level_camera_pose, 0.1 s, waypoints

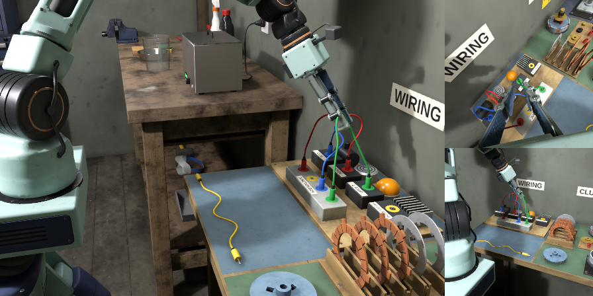R 250 319 897, 50 83 -23, -43 0 -90, 24. Base. Camera 516, 0 39 92, 100 1 0
R563580474550583477457500410024 B500500500

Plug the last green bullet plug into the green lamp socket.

R558580476543587477453500412024
